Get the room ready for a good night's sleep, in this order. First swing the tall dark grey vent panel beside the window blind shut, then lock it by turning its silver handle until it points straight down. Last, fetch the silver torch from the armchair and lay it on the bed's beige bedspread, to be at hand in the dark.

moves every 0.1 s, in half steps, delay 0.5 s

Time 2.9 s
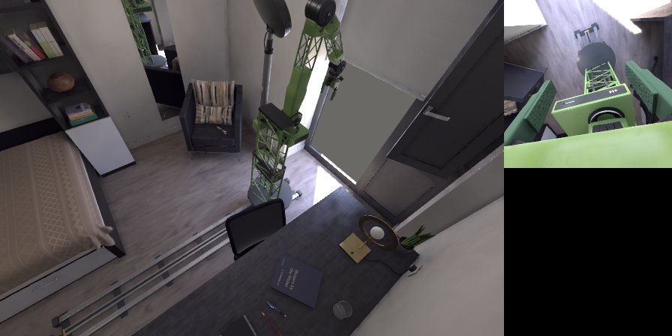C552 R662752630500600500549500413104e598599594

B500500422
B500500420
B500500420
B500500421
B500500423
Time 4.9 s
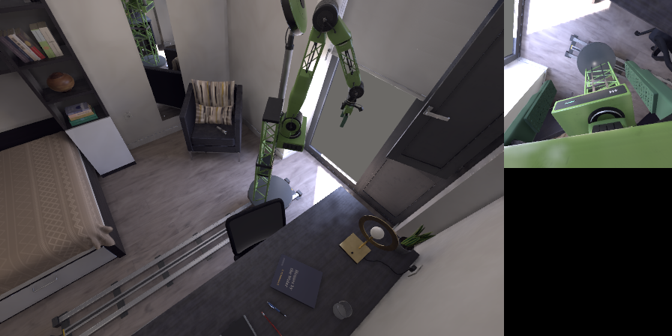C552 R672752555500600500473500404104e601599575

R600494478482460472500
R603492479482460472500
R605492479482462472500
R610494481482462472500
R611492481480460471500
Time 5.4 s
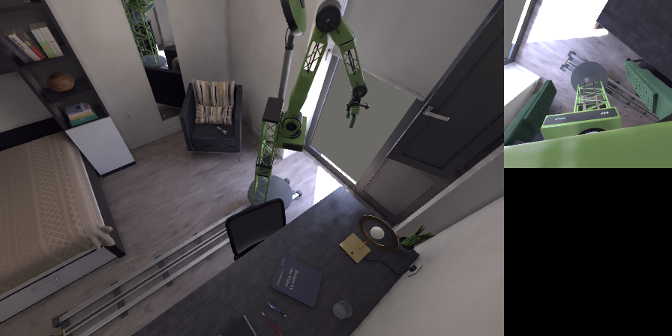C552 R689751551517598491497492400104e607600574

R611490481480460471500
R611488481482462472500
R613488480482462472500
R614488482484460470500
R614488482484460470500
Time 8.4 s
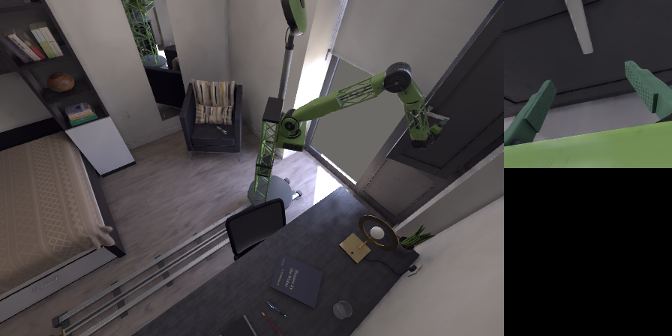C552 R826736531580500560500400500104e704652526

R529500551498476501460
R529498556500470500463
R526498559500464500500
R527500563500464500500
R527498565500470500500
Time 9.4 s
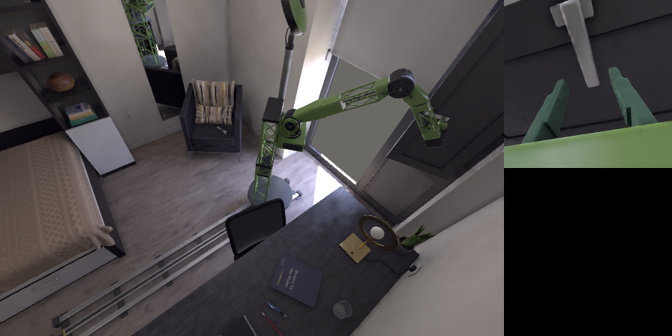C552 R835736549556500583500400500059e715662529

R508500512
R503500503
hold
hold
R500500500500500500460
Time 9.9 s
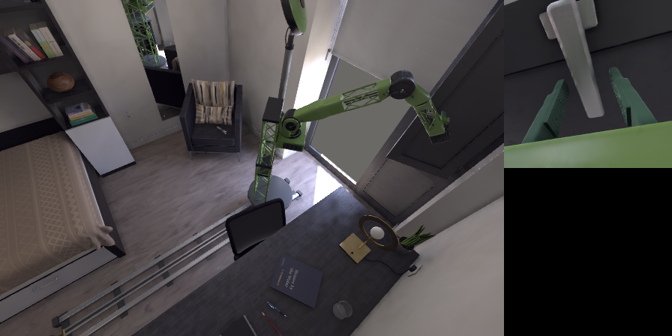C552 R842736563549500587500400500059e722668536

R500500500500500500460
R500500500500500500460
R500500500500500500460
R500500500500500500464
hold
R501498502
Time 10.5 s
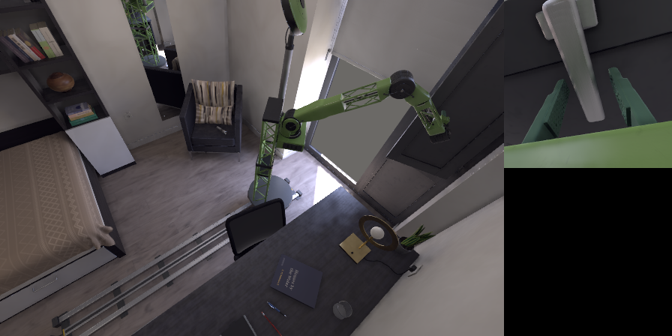C552 R843736563549500587500400500049e722668536

R509498514500506500500
R519498532500512500500
R533498555500518500500
R543498568500522500500
R552498576500526500500
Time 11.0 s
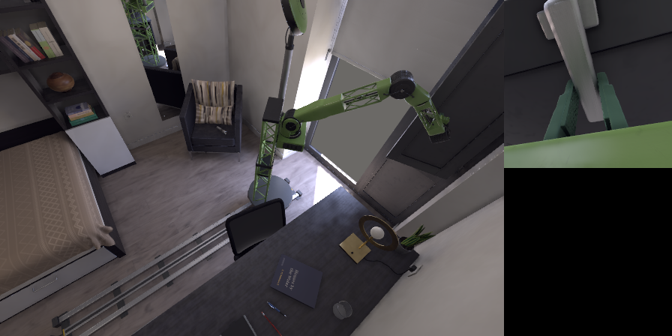C552 R843736563549500587500400500027e722668536

R556498576500526500500
R559498571500526500500
R556498564500522500500
R545498548500518500500
R534498533500514500500
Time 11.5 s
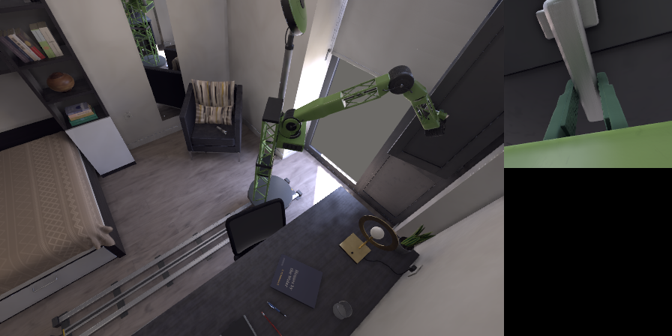C552 R850736575561500579500400500027e722665544

R524498522500508500500
R518498515500506500500
R514498510500504500500
R511498509500504500500
R511498507
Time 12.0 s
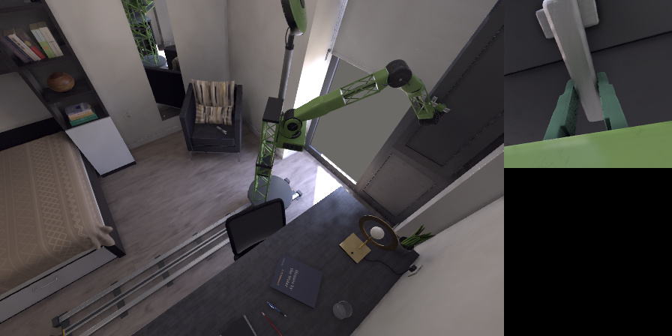C552 R864736591577500564500400500027e725664561

R511498507500502500500
R511498507
R509498508
hold
hold
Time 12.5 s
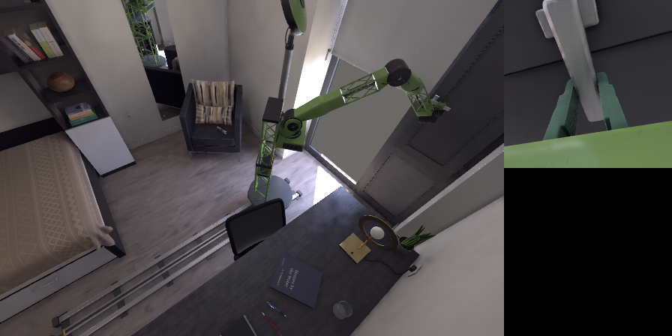C552 R868736595581500559500400500027e726665565

R505498503
R508498504500500500500
R510498505
R511498507
hold
hold
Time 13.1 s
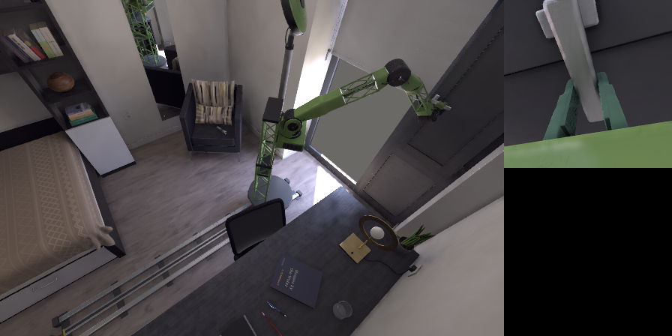C552 R870736596581500559500400500027e727666566

R510504505508500506500
R511512507519500513500
R509522510530500522500
R508530510536500528500
R506532513539500529500
R505532515541500529500
R502532518542500531500
R500530521542500531500
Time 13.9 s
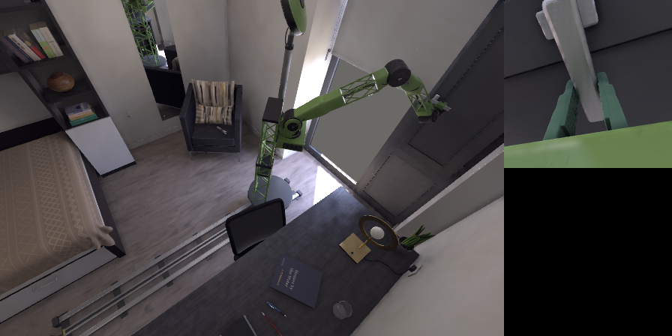C552 R870737596581500559503400495027e727666566

R499528523539500529500
R497526524539500529500
R496524527541500529500
R494522527542500531500
R490520528540500531500
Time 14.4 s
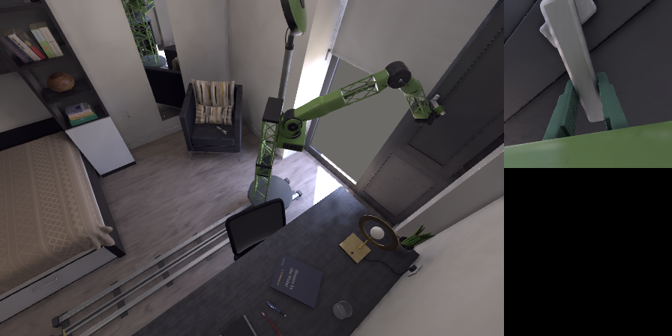C552 R868745597581500559529413460027e730670567

R488516529539500529500
R487514530539500529500
R484510528539500529500
R483506526536500528500
R485504524533500525500
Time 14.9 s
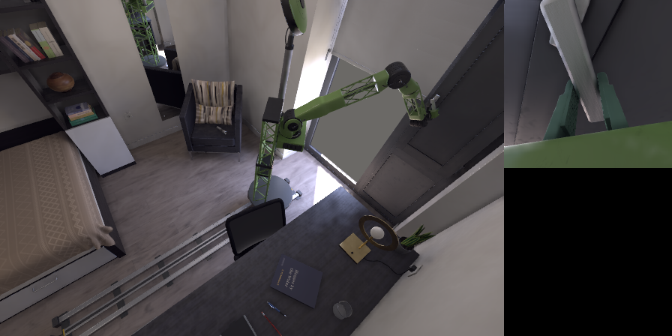C552 R865751602581500559548442434027e731671570

R486502521528500522500
R489500518525500517500
R490498514520500515500
R493498511514500512500
hold
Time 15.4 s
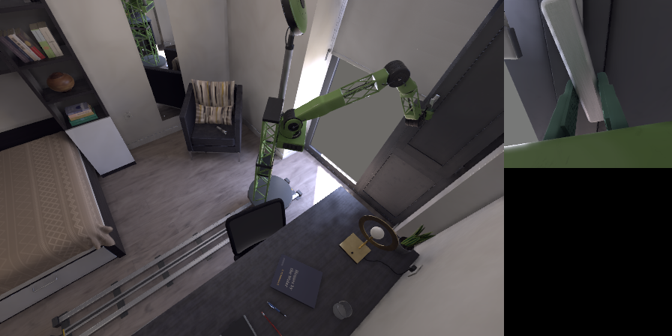C552 R861754608581500559558480421027e730670573

hold
R499498503503500501500
hold
hold
R500498500503500501540
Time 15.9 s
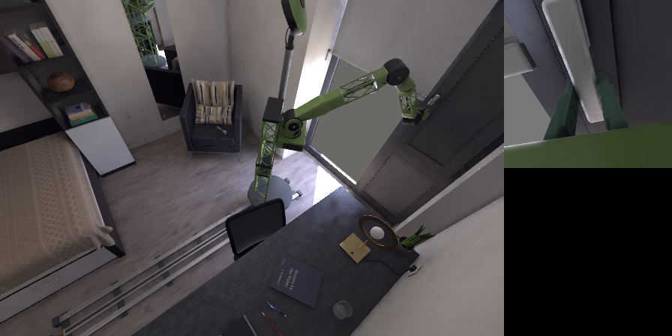C552 R858755611581500559559501419027e730669575

R500498500503500501540
R498498501503500501540
R500502500503500501536
hold
R500500500
R495500497
R480502483
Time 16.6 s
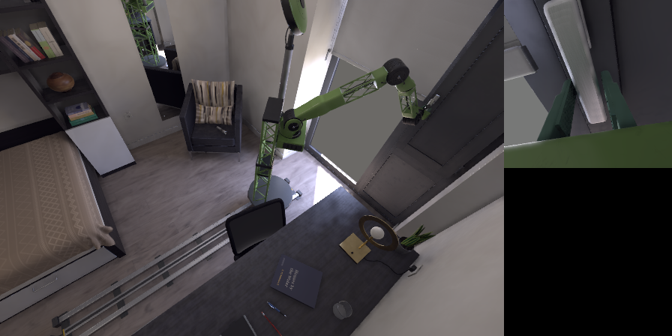C552 R858754611581500559559501419050e729669575

R459506465499502503500
R440520444496506508500
R427540431494510513500
R427570425490518522500
R430594428487522530500
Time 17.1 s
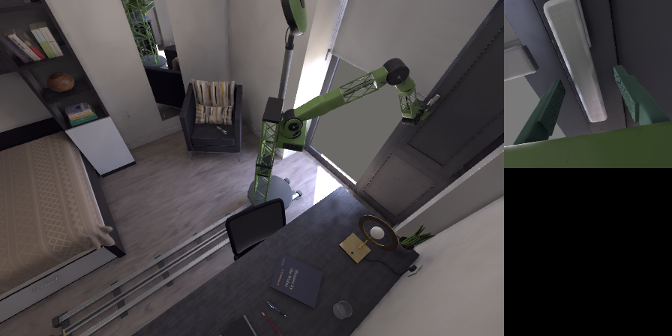C552 R857755610581500559559502419072e729668574

R433606436484524535500
R432614440481526540500
R426616446483524544500
R417612453483522544500
R412610455483522545500
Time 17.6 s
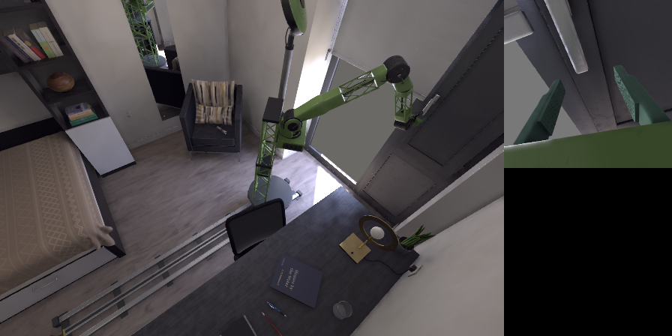C552 R839769593586516548548505412072e723660567

R403606462484520547500
R395598467486518547500
R390592471488518546500
R383584475488516548500
R376578480489514550500
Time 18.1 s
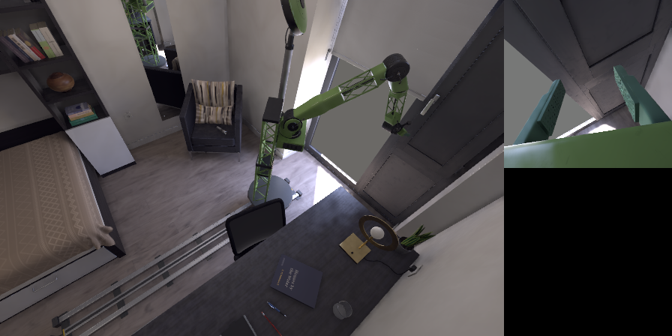C552 R818798579581553525526505404072e721658567

R369568484491514549500
R367560491493514549500
R365550498495512548500
R366540502496510546500
R377530504499510542500
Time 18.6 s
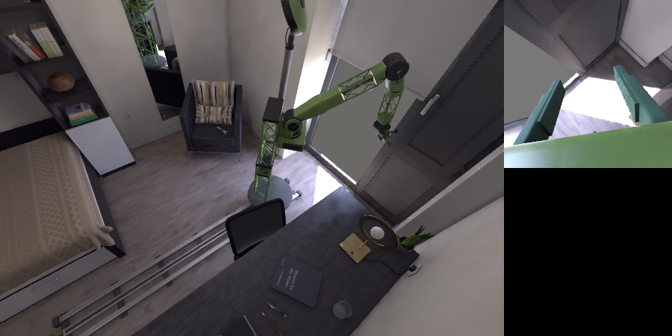C552 R791820572558581509511503401072e720658569

R393520507500508538500
R412512508500506532500
R434508509499504523500
R462504506501502515500
R486502502
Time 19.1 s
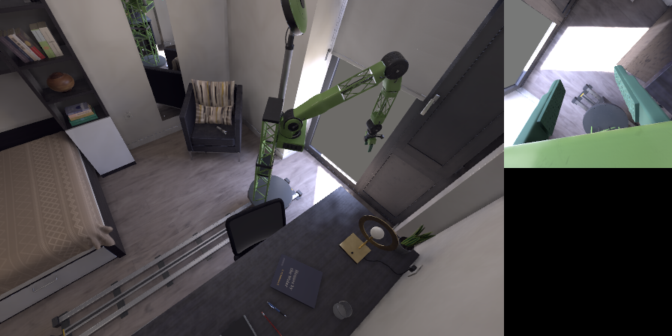C552 R753834571517598500499500400072e720658572

hold
hold
hold
B500500502
B499499507
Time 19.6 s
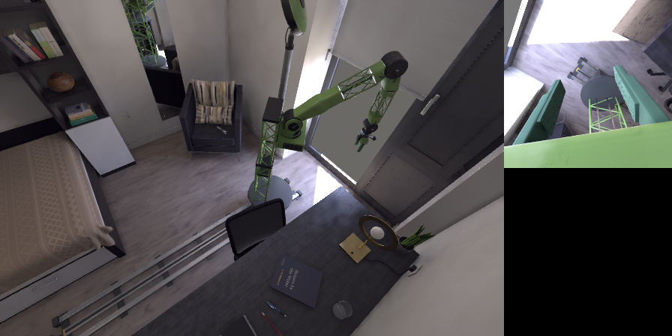C552 R738835573500600500495500400072e721658574

B499498514
B498498520
B497498525
B497497530
B497496535
B496495540
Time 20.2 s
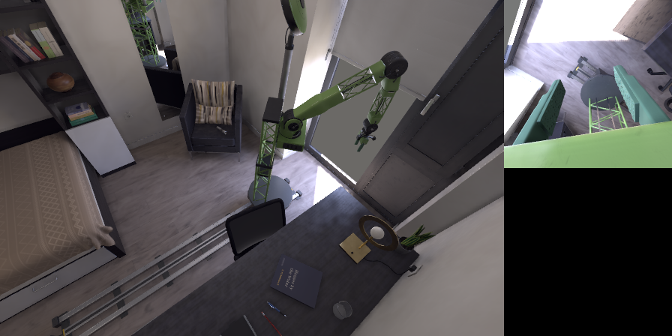C552 R738836575500600500497500400072e720658576

B494495546
B493495551
B493494555
B491494559
B490494563
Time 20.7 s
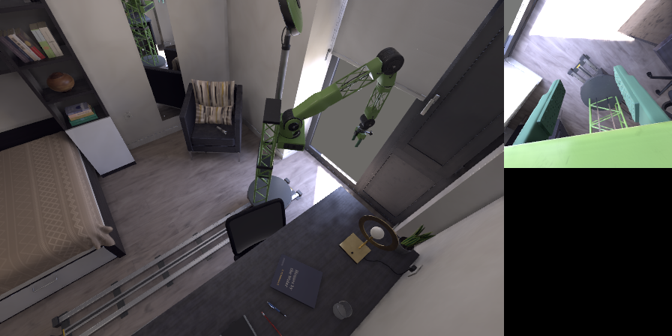C552 R737836589500600500506500400072e719658588

B489493567
B487493571
B485493574
B484493577
B483494579
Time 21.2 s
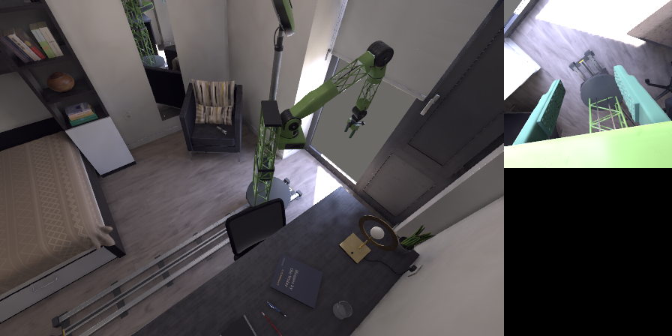C552 R726836621500600500527500404072e708658618

B482495581
B480496584
B479497585
B479498586
B479499587
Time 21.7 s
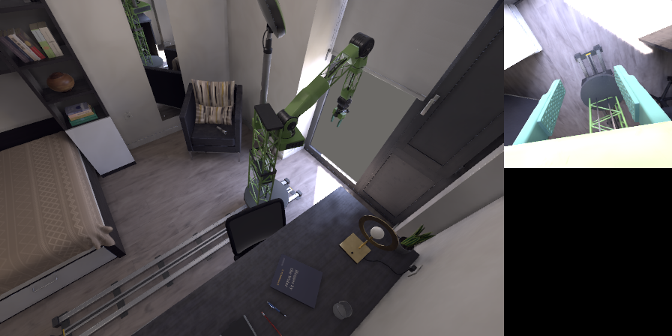C552 R702836656500600500552500415072e684658650

B478501588
B478503588
B478504588
B479505587
B480506586
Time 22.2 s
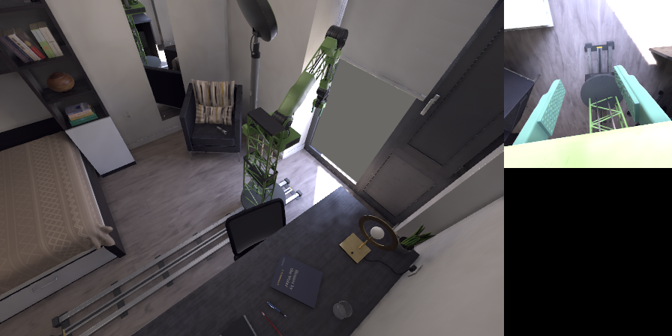C552 R665836686500600500574500433072e653658672

B481507584
B482508582
B484509581
B485509579
B487509576
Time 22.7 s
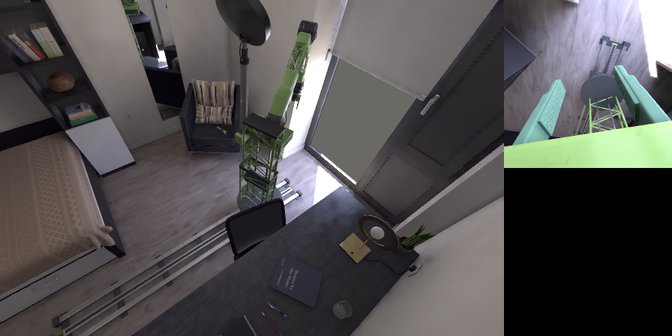C552 R605836709500600500593500463072e594658694

B488510572
B489510569
B491509565
B492508561
B494508557
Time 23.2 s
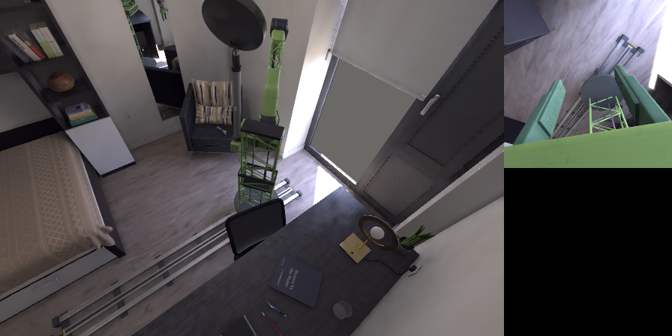C552 R549836714500600500600500492072e544658696

B495508553
B495506548
B496506543
B497505538
B497504533
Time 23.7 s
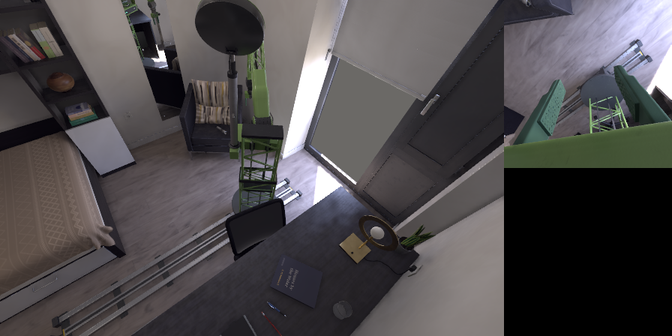C552 R504836708500600500599500517072e504658690

B499504528
B499503522
B498502517
B499501511
B500501505
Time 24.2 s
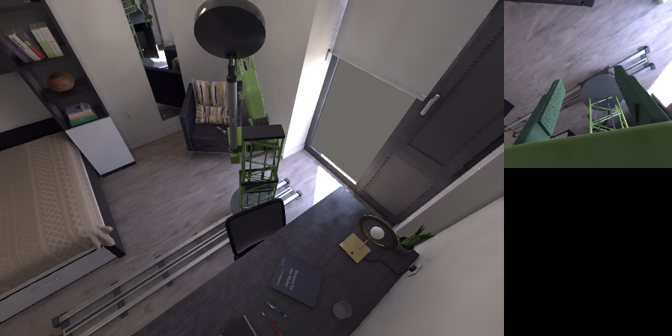C552 R475836699500600500594500533072e479658682

hold
hold
hold
hold
hold
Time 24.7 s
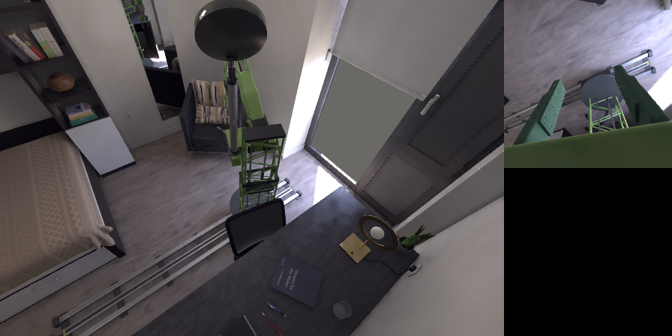C552 R464835695500600500592500539072e471658679

hold
R490512522500498500500
R478528547500496500500
R466546570500494500500
R460558583500490500500
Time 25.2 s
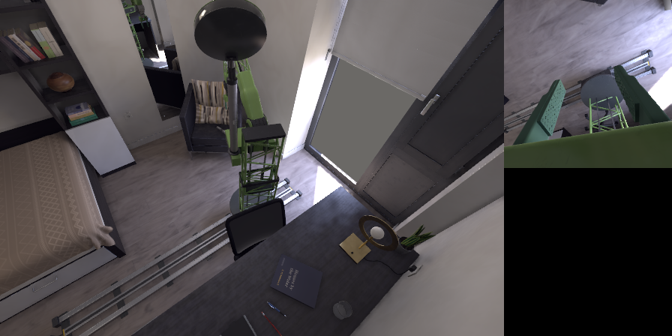C552 R464836695500600500592500539072e471658679

R456566590500488500500
R454574593500488500500
R456580592503486501500
R457584588503486501500
R460590583500486500500
